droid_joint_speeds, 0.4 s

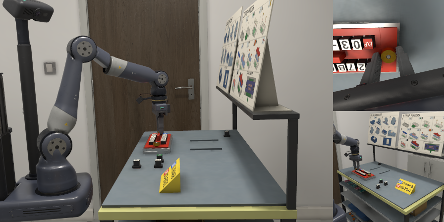R joints -21 25 82 0 73 -165, 470 158 52, 0 0 -100, -10 100 0, 29. Torso joints 363. Base. Camera 351 -1225 342, 11 98 -15, 99 -11 -4

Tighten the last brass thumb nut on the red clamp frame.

[0.00, 0.00, -0.01, 0.00, 0.01, 0.00, 0.87, 0.000, 0.000, 0.000, 0.000]
